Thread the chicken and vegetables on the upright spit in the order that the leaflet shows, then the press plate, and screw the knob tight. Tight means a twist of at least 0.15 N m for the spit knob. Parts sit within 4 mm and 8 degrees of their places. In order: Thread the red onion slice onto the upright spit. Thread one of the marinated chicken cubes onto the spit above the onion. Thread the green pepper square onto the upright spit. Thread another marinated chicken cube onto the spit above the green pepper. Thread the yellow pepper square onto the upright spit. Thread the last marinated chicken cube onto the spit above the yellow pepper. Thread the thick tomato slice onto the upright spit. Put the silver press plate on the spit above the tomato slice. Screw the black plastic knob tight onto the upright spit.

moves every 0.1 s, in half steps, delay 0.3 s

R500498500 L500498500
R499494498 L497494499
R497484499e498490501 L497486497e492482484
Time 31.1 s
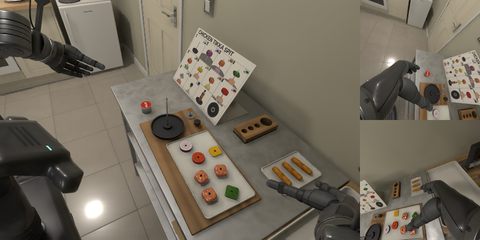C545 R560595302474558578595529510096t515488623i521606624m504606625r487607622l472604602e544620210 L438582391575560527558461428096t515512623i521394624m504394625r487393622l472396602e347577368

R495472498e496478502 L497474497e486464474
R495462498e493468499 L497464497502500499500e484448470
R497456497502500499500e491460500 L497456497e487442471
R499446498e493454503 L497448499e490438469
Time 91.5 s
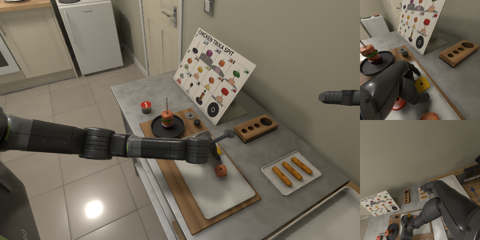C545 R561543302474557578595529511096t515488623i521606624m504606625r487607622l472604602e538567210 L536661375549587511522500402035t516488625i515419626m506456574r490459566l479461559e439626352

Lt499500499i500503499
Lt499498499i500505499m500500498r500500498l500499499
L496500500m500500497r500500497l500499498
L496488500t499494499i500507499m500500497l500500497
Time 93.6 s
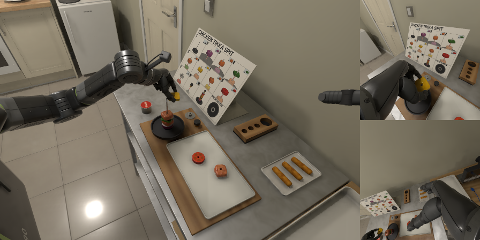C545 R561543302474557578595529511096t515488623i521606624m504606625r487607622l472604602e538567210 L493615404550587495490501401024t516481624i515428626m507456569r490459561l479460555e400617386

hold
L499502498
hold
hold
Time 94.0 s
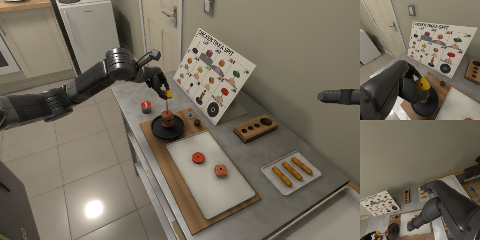C545 R561543302474558578595529511096t515488623i521606624m504606625r487607622l472604602e538567210 L489617407550587495489500401024t516481624i515428626m507456569r490459561l479460555e395618386

L499504503
L500512504
L499516503
L498516501
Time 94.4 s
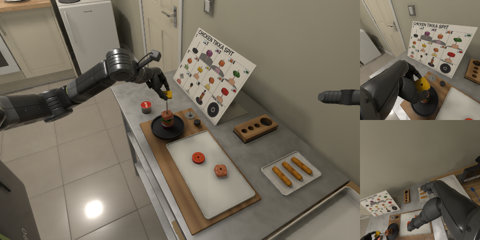C545 R561543302474558578595529511096t515488623i521606624m504606625r487607622l472604602e538567210 L489618407550587495489500401024t516481624i515428626m507456569r490459561l479460555e395618386

L498520501
L497526499
L497542499
L499558498
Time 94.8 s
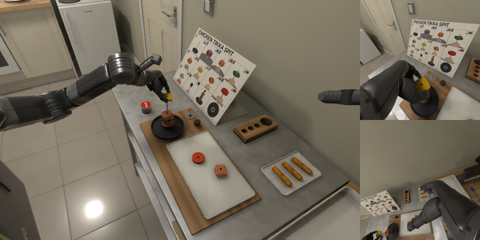C545 R561543302474558578595529511096t515488623i521606624m504606625r487607622l472604602e538567210 L489622407549587495489500401024t515481624i515428626m507456569r490459561l479460555e393619385

L497560499
L497552499
L498538501
L499526498t501496500i501504499
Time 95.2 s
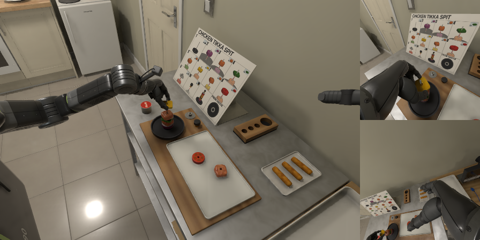C545 R561543302474558578595529511096t515488623i521606624m504606625r487607622l472604602e538567210 L489633407549587495489500401024t515481624i515428626m507456569r490459561l479460555e390624382

Lt500499500i500501500
L497502499t500501500i500499500
Lt500501500i500499500
Lt500502500i500498500
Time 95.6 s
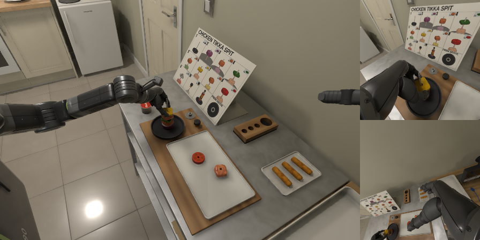C545 R561543302474558578595529511096t515488623i521606624m504606625r487607622l472604602e538567210 L489639407549587495489500401025t515482624i515428625m507456569r490459561l479460555e388626380

Lt500502500i500497500
Lt500506500i500493500m500500501r500500501l500500501
Lt500506500i500492500m500500503r500500502l500500502
Lt500504500m500500504r500501503l500501503
Lm500500504r500501503l500501503
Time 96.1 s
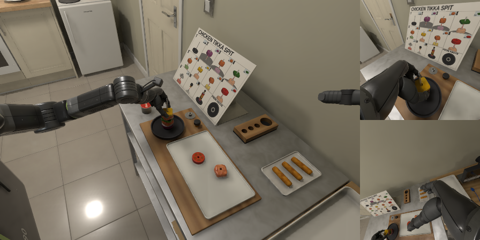C545 R561543302474558578595529511096t515488623i521606624m504606625r487607622l472604602e538567210 L489640407549587495489500401030t515485624i515424626m507456569r490459561l479460555e388626380

Lr500501503
hold
hold
hold
L483490501e484490508
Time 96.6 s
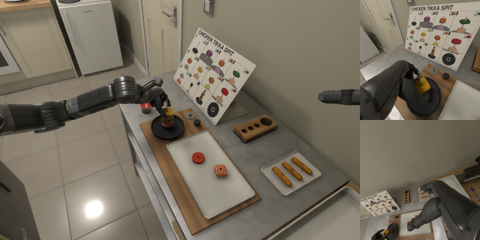C545 R561543302474558578595529511096t515488623i521606624m504606625r487607622l472604602e538567210 L489640407549587495489500401037t515489624i515418626m507456574r490460566l479461559e388626380

L467482500
L452468487498498496500
L449458466497498495500
L472458440500496491500
L504468419499496489500
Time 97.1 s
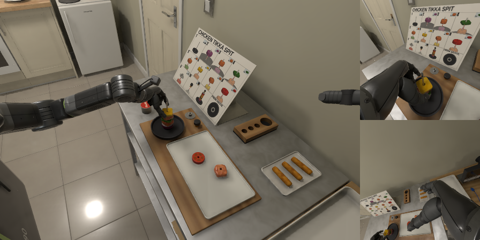C545 R561543302474558578595529511096t515488623i521606624m504606625r487607622l472604602e538567210 L485637407550587495489500401037t515489624i515418626m507456574r490460566l479461559e383624381

L536484412499494487500e551532476
L556500417500494487500e565536470
L566514423500494487500e568538462
L569520430500494485500e567536454
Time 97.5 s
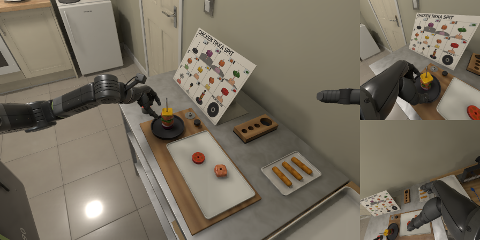C545 R560543302474558578595529511096t515488623i521606624m504606625r487607622l472604602e538567210 L484630392557582496493500400037t515489624i515418626m507456574r490460566l479461559e385628378

L572526436500494485500e563532451
L571530438498494486500e560528450
L572530438500494485500e559526446
L572530438500494485500e556522445
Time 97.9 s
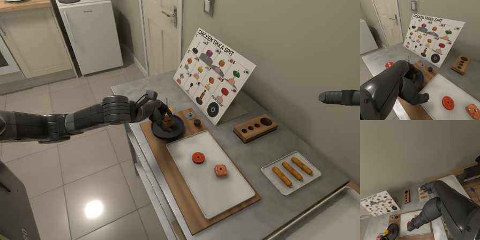C545 R561543302474558578595529511096t515488623i521606624m504606625r487607622l472604602e538567210 L497633378564577499497501400037t515489624i515418626m507456574r490460566l479461559e399635369

L572530438500494485500e555516443
L570528441500494487500e553512444
L566526443500494487500e552508445
L560526448499494487500e545506450
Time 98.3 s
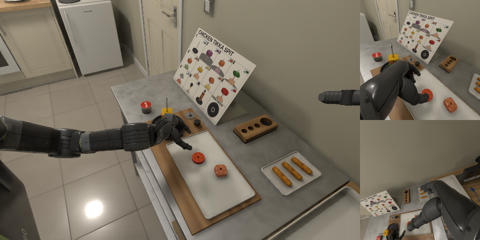C545 R561543302474558578595529511096t515488623i521606624m504606625r487607622l472604602e538567210 L514640365572570502502500400037t515489624i515418626m507456574r490460566l479461559e412640357

L543522465498496490500
L524518480
L507510492501500497500
hold
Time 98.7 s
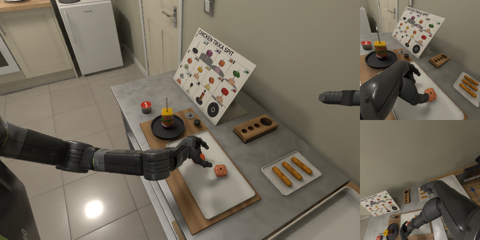C545 R561543302474557578595529511096t515488623i521606624m504606625r487607622l472604602e538567210 L529646353578562505507499400037t515489624i515418626m507456574r490460566l479461559e421641347

hold
hold
hold
hold
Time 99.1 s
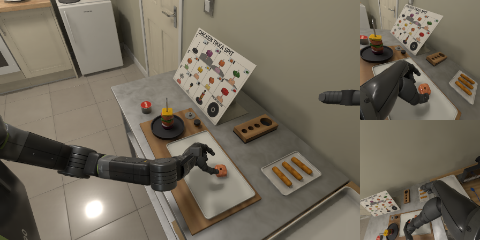C545 R561543302474558578595529511096t515488623i521606624m504606625r487607622l472604602e538567210 L530647352579561505507500400037t515489624i515418626m507456574r490460566l479461559e422641346

hold
L496498502
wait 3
L510512502
L521526503
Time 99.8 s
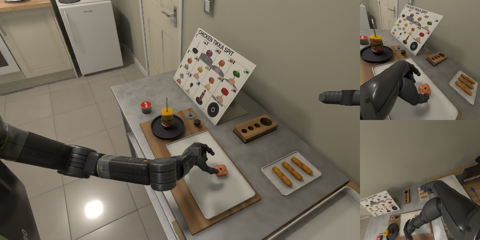C545 R561543302474557578595529511096t515488623i521606624m504606625r487607622l472604602e538567210 L530647352579562505507500400037t515489624i515418626m507456574r490460566l479461559e422641346

L530542504
L530548504
L521542501
L507530501e505498497
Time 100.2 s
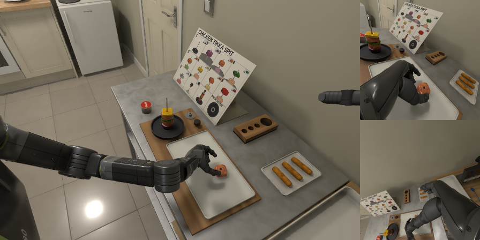C545 R561543302474558578595529511096t515488623i521606624m504606625r487607622l472604602e538567210 L535653353579562505507500400037t515489624i515418626m507456574r490460566l479461559e424641344

L497514499
hold
hold
Lt500497500i500502500
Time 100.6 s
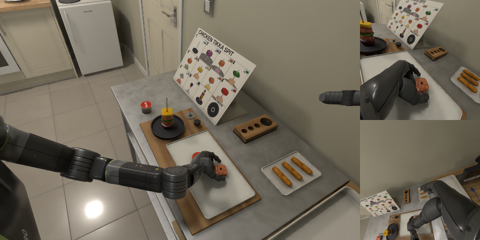C545 R561543302474558578595529511096t515488623i521606624m504606625r487607622l472604602e538567210 L538660353579561505507500400037t515489624i515418626m507456574r490460566l479461559e425641343

Lt500491500i500508500
Lt500488500i500512500
Lt500489500i500512500
Lt500494500i501502500
L498498501t500498500i501505499
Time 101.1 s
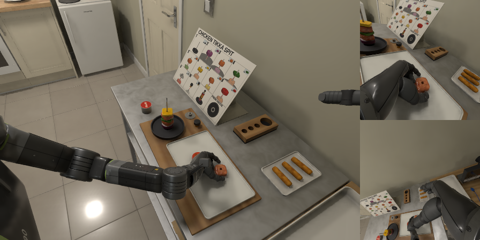C545 R561543302474557578595529511096t515488623i521606624m504606625r487607622l472604602e538567210 L538660353579562505507500400027t515482624i515425626m507456574r490460566l479461559e425641343

Lt500494499i501510498m500500497r500500497l500500498
Lt500491498i501513497
Lt501490498m500500497l501500497
Lt501487498i502513498m500500497r500500497
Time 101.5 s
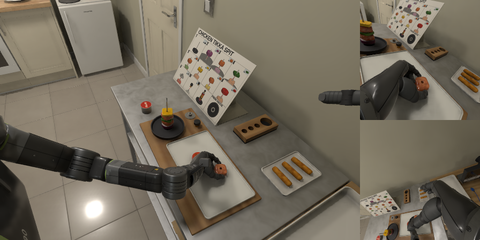C545 R561543302474557578595529511096t515488623i521606624m504606625r487607622l472604602e538567210 L538660353579562505507500400025t515481625i515426626m507456573r490460565l479461559e425641343

Lm500500497l501499498
Li501512498m500500497r500500497l500500498
Lm500500497r500500497l500500498
L498494501
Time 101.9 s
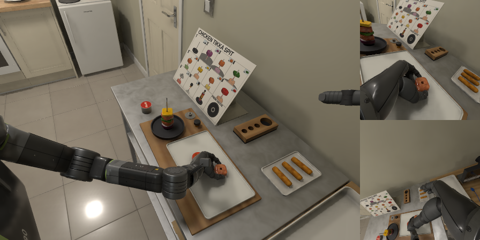C545 R561543302474557578595529511096t515488623i521606624m504606625r487607622l472604602e538567210 L538660353579562505507500400025t515481625i515428626m507456568r491460561l479460555e425641343

L496478502m500500497r499499497l500499498
L493458503
L482438517500502500500
L468426535500504500500m500499498r500499499l500499498e482492542
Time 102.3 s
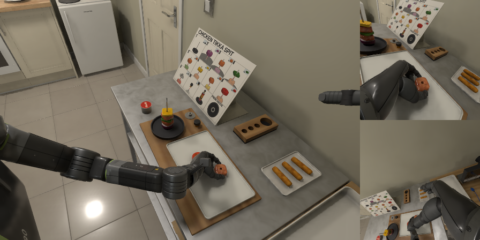C545 R561543302474557578595529511096t515488623i521606624m504606625r487607622l472604602e538567210 L538657353579561505507500400025t515481625i515428626m507456565r490460558l479460553e425640343

L449428557500506500500e465492558
L437436569500506500500e451492565
L433442573500506500500r500498499e444490564
L434440572500508500500e441484563
